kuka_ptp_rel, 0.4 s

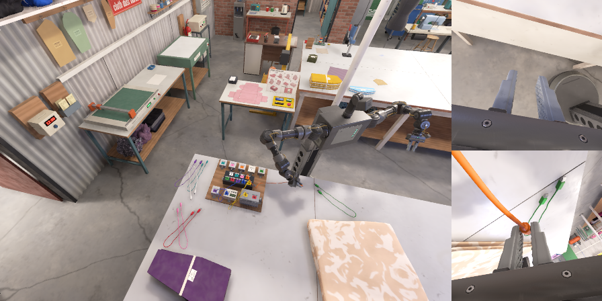R joints 77 102 -102 120 -37 26 -112, 322 -430 1018, 28 67 -69, -73 61 30, 12. L joints 100 107 -74 127 -79 18 86, 334 523 1165, 46 -27 -85, -50 -87 0, 27. Torso joints 833. Base. Camera 974 -1215 2391, -64 17 -75, 26 96 -1

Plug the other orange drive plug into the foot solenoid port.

R: PTP_REL {A1 4.52, A2 7.47, A3 17.23, A4 -0.73, A5 -21.02, A6 6.42, A7 31.22}
R: GRIP(0.0)
L: PTP_REL {A1 0.03, A2 0.34, A3 -0.06, A4 0.02, A5 0.08, A6 0.11, A7 -0.28}
